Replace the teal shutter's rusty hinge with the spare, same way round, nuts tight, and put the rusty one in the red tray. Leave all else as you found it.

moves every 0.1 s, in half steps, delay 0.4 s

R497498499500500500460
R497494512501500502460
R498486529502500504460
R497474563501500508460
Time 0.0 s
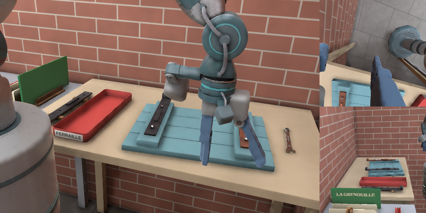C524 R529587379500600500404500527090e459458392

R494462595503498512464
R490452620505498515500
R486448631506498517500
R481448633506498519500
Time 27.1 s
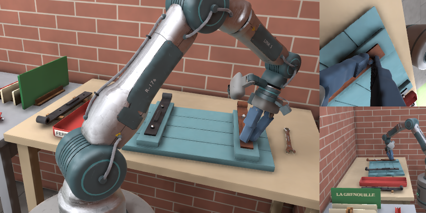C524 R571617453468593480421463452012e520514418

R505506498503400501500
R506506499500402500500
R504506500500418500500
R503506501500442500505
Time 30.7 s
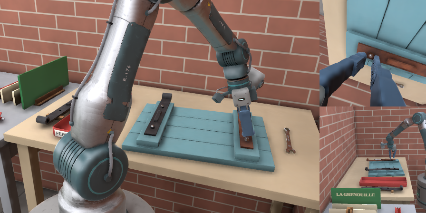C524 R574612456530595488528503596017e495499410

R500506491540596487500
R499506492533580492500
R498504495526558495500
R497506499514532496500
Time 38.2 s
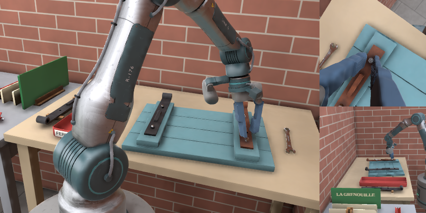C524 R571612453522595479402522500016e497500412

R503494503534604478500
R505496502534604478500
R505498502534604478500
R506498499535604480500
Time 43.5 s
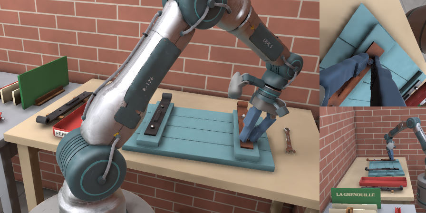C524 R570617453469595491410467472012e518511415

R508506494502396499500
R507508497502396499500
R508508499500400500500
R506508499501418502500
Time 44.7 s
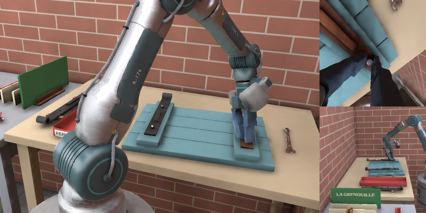C524 R574616451513595471538468413016e504505417

hold
R497496499502504499500
R497496499503522492500
R495494498509544485500
R491490500514570476500
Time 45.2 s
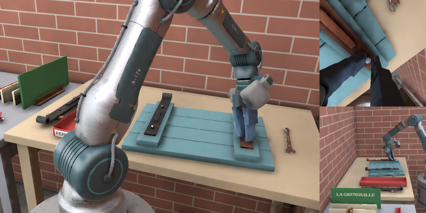C524 R574614451513595471539468413016e503504416

R490486498517592470500
R491488500520602467500
R492492501523604468500
R493494503524604470500
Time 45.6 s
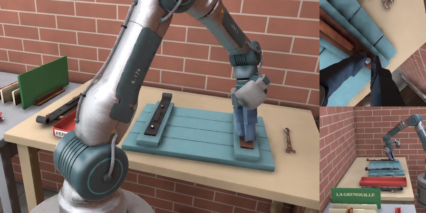C524 R574614451513595472523469408016e503504416

R494496505522604471500
R494496505523602472500
R494496507525602473500
R496496506527604473500
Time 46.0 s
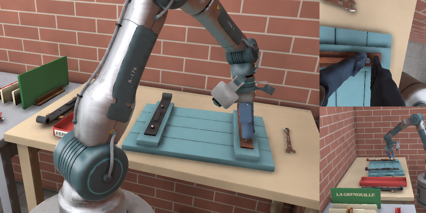C524 R572612451516596476451486414016e499502413

R497500508526604475500
R499500507526602475500
R501500506529602476500
R502498505531604475500
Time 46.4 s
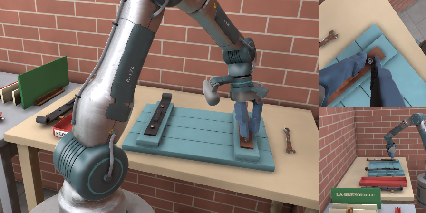C524 R571612453519596479405512472016e498501412

R504496505530606478500
R506494504530606480500
R506494504532604479500
R505496502533604481500
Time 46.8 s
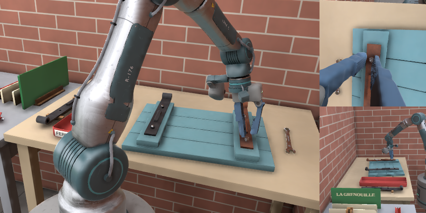C524 R572612454522596483416527548016e497500411

R504498500534604483500
R505500498534606483500
R505498496534606483500
R504500494535604484500
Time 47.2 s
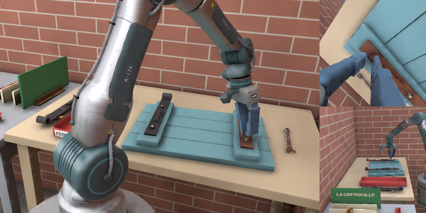C524 R573612455524596487479518596016e496500410

R504502494536604486500
R503506492536604488500
R501506493537600490500
R499506492531582491500
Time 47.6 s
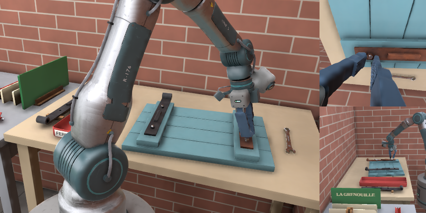C524 R575612455527596491554492584016e495499409

R498504495522560495500
R498506496512532497500
R497508499
R496508500
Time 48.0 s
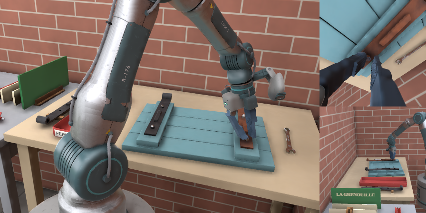C524 R576614454530595495594472520016e495498407

R496508500500500500494
R497508499
R497508499
hold
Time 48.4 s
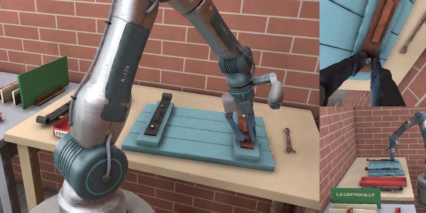C524 R576615454531595497594468490016e494498407

hold
hold
hold
R497508499499486503500
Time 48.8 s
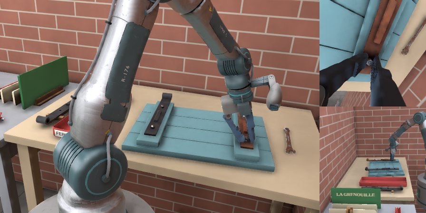C524 R575616454532595497594468490013e495498408

R498508501499468503500
R499508503501452502500
R497508503500444500500
R500508504500442500500
R498508505500442500500
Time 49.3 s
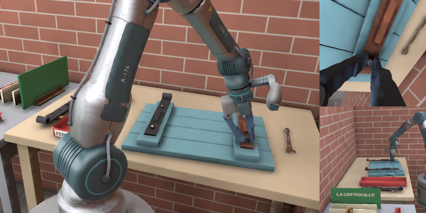C524 R575616454532595498595468493013e495498407

R497508503500444500500
R497508503501444502500
R497508503499444503500
R497508503500444500500
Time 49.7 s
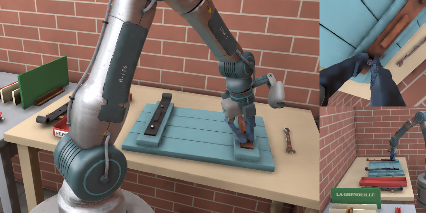C524 R575616455530595509591468528013e494497404

R497508503500442500500
R495508504500440500500
R495508504500434500500
R493508503500426500500
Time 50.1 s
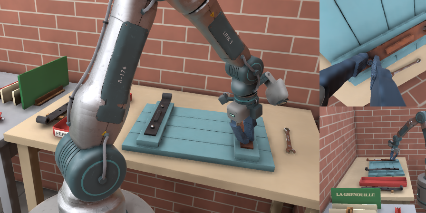C524 R574616455524595520573469561013e495497402

R493508503500420500500
R490508502500414500500
R490506502500406500500
R488506499500400500500
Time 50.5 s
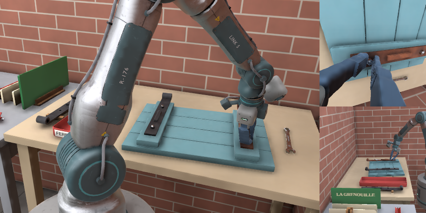C524 R574616456514595528541469586013e498498402

R488506499500396500500
R489506496500396500500
R490506493500396500500
R491506491500396500500
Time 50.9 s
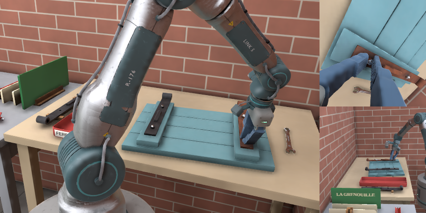C524 R572617456495595531484469594013e505501403

R493506490500396500500
R495506489500396500500
R497506488500396500500
R500506489500396500500
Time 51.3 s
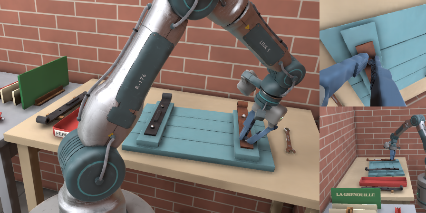C524 R571617455475595519424469558013e513506407

R501506488500396500500
R504506489500396500500
R507506490501396502500
R507506492501396502500
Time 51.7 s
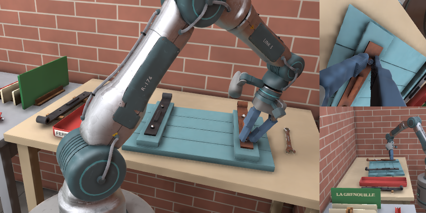C524 R570617454469595497405469491012e517510414

R508506494500396500500
R509506496502400499500
R507506497500416500500
R505506498500438500495
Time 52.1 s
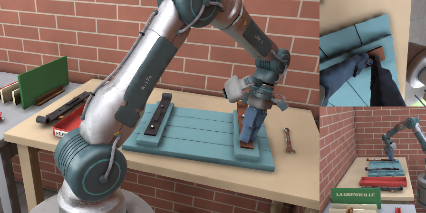C524 R571617452479595476437469429013e515511419

R502506499501466502504
hold
R500506500
hold
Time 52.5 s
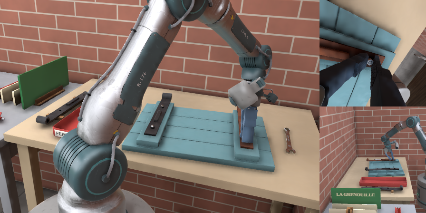C524 R572617451499595469497468405013e509508419

R500506500502498499500
hold
hold
R500502500
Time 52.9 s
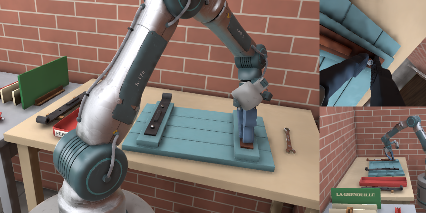C524 R573617451503595468511468406012e507507419

R500498500
R499490498
R496480500
R480458509503490501500
R456442520503478503500
R425452533505462502500
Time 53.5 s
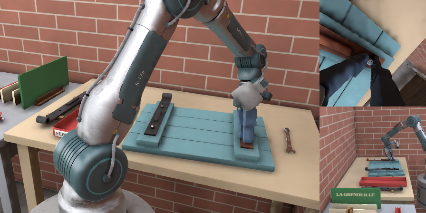C524 R573617451504595469511469406012e507507419

R400474547505448502500
R388490552505442502500
R386496553506440504500
R387500555505440502500
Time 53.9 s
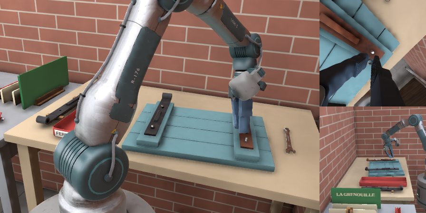C524 R567608454506596471522471407012e502503416

R387500555503440501500
R385498556500440500500
R387498555499440498500
R394500552499444498500
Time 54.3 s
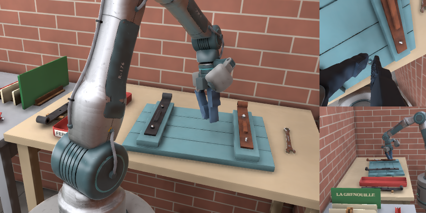C524 R544606465516597479559474424012e487497411

R404504545499450498500
R424514536499460498500
R443522525498470496500
R470524516499484498500
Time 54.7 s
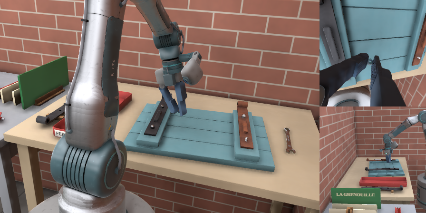C524 R520606477526596487585471456012e476495408

R489518505500494500500
R497510499
hold
hold
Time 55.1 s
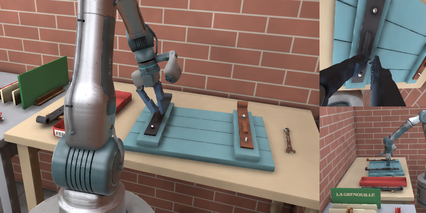C524 R505610484531595493593468481012e471495409

hold
hold
R501498497
R504498498
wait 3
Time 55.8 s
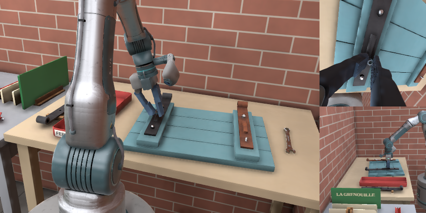C524 R504612484531595494593469481012e471495411

R495506498
R492512497500498500500
R495514498
R499512498
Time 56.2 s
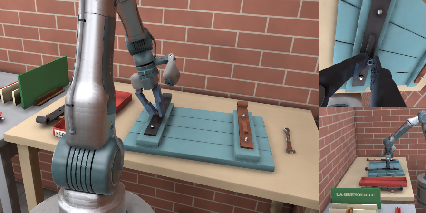C524 R505612484531595494593469481012e471495411

R499510498
R499506498
R499504498
hold
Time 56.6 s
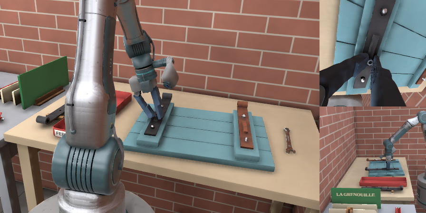C524 R504615484531595494593469482012e471496412

hold
R499500498
R499498498501500502510
R499498498501500502504
R499498498500500500500
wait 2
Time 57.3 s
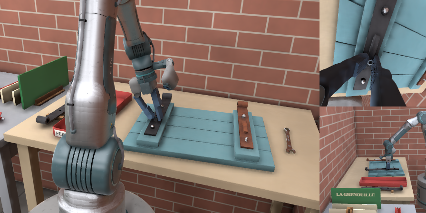C524 R504615484531595494593469482012e471496413

R501494497
R503490497
R503482497
R504474498503504501514
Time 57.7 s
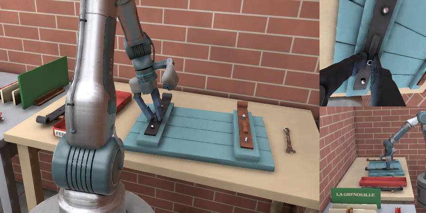C524 R504616484530595494593469482016e471496413

R521462502509526505500
R544458506517552510500
R568470509523578516500
R581484510526598519500
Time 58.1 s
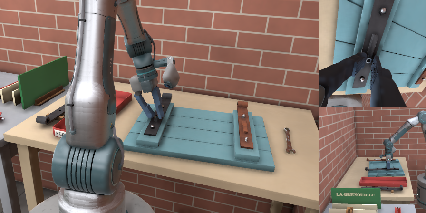C524 R504613484530595494593469482016e471495412

R588494511522606521500
R586496512519608522500
R587498514512608523500
R586498512509608525500
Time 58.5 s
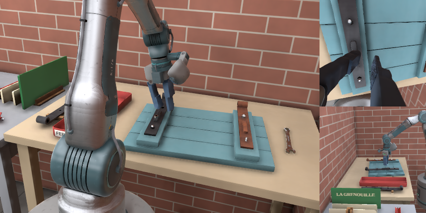C524 R515607486519598496578482440030e474495410

R586498512502608525500
R586498512499606527500
R586498512493606527500
R586498512489606529500
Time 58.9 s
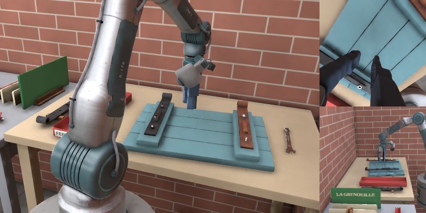C524 R534606489500600500512500401030e485498416

R585498513483606532500
R585498513479602531500
R580500512476594530500
R570502510475584528500
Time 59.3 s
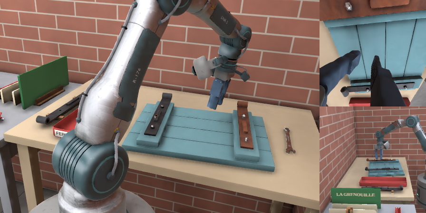C524 R553606492481598504438491422030e501506423

R556506508478568523500
R540508506481550517500
R521512504487530510500
R510512502494516505500
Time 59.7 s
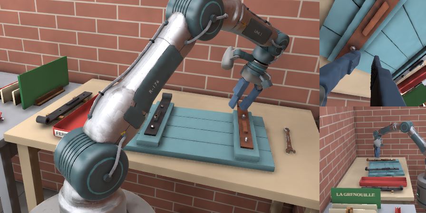C524 R571607495463593509408465485030e520520430

R503506501
hold
R497498497
hold
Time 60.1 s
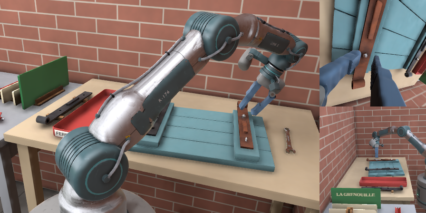C524 R579609496456589510413455520030e531532433

R497498499
R497500499500500500487
R496510500
R494518501
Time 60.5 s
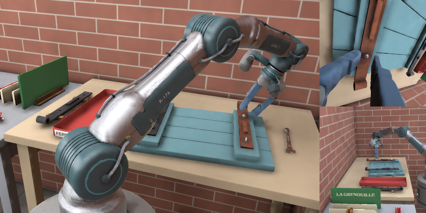C524 R579610496456589511414455521030e532533433

R494522501
R497522499
R498518496500502500500
R499512498500502500493
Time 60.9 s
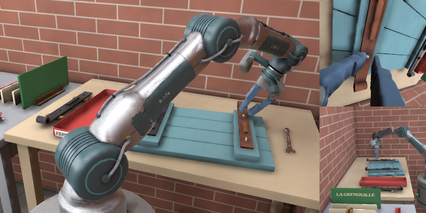C524 R579612496456589511414454521017e532533433

R495514498
R493516499
R496512500
R496512500500500500500
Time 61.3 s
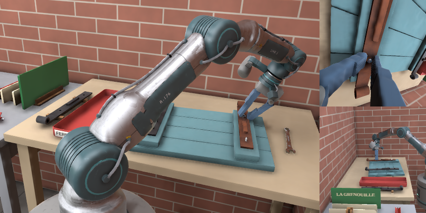C524 R579616496456589511414454522016e533534434

hold
hold
hold
hold
R495512498500486500500
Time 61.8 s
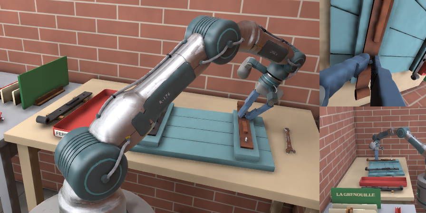C524 R579617496456589511413455522010e533535434

R494510496500474500500
R494510496501468502500
R494510496501470502500
R497510497499468498500
R497510499500464496500
R497508499501462493500
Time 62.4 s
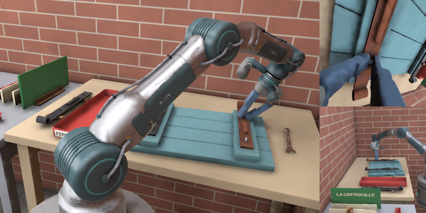C524 R579617496456589507412455514010e533536436

R498506501501462493505
R496502502501474497500
R498494501502488499516
R496484500
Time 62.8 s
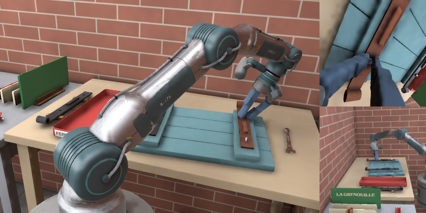C524 R579617495457590497410457494011e534540439

R495482498
R495486498
hold
hold
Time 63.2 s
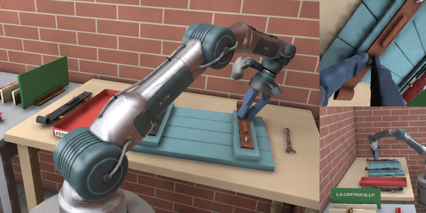C524 R578616495461592491411460478020e532539440

hold
hold
hold
hold
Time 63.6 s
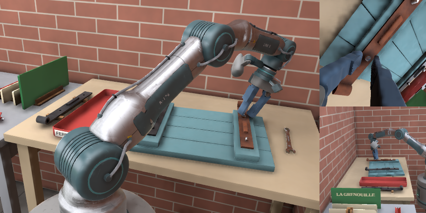C524 R578614495461592491411460478026e531538440

R495496498
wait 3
R498498501492520493490
R499498503485544485500
R497496503480570476500
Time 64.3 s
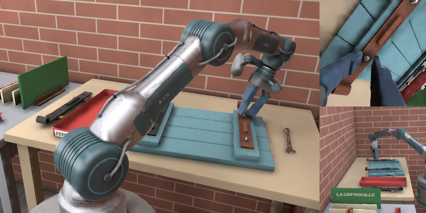C524 R578613495461592491411460478026e531538440

R500496504478588470500
R501494506479598468500
R503494507483600468500
R504496505489600470500
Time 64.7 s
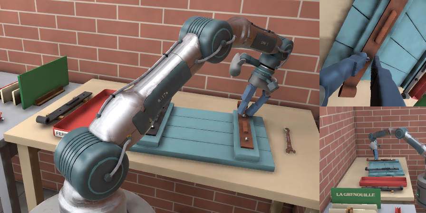C524 R578614496466594492406466500016e530536439

R505498502493600470500
R507498501499600472500
R505496502503598472500
R507496501506598475500
